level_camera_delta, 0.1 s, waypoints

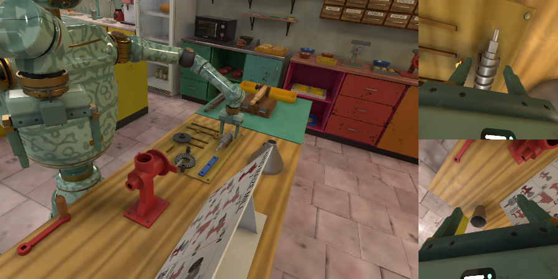R -251 282 380, 0 100 0, 82 0 57, 110. L 157 586 1047, 0 100 -1, 91 0 -42, 65. Base. Camera 622, 5 51 86, 99 -10 0

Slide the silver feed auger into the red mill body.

R500500500 L500510500500499501500 B500500500
